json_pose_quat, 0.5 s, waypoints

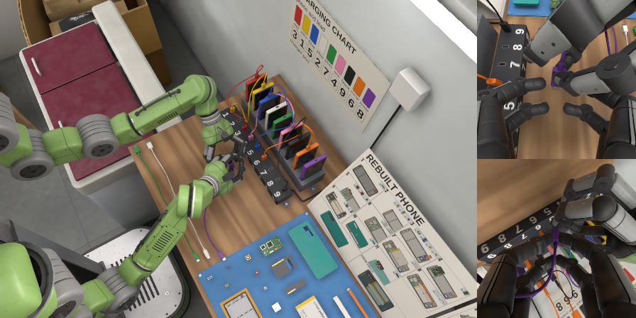R 568 -19 133, 70 38 -61, 3 83 56, 2, tips 19 -10 145, 18 8 145, -18 4 147, -18 -5 147. L 562 9 91, 0 -62 -78, -100 0 0, 25, tips 18 21 131, 18 -21 131, -18 -17 130, -18 17 130. Base. Camera 366 -433 1172, 19 37 -91, 87 -49 -2
{"right": {"position": [0.568, -0.019, 0.133], "rotation": [0.357, 0.123, 0.887, 0.264], "gripper": 0.002, "thumb": [0.019, -0.010, 0.145], "index": [0.018, 0.008, 0.145], "middle": [-0.018, 0.004, 0.147], "ring": [-0.018, -0.005, 0.147]}, "left": {"position": [0.562, 0.009, 0.091], "rotation": [0.233, 0.668, -0.667, 0.234], "gripper": 0.025, "thumb": [0.018, 0.021, 0.131], "index": [0.018, -0.021, 0.131], "middle": [-0.018, -0.017, 0.130], "ring": [-0.018, 0.017, 0.130]}, "base": [0.000, 0.000, 0.000]}

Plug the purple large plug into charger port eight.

{"right": {"position": [0.569, -0.019, 0.133], "gripper": 0.000, "thumb": [0.019, 0.019, 0.127], "index": [0.018, -0.031, 0.116], "middle": [-0.018, -0.040, 0.111], "ring": [-0.018, 0.038, 0.112]}, "left": {"position": [0.563, 0.013, 0.093], "gripper": 0.024, "index": [0.018, -0.020, 0.131], "middle": [-0.018, -0.019, 0.130], "ring": [-0.018, 0.019, 0.130]}}
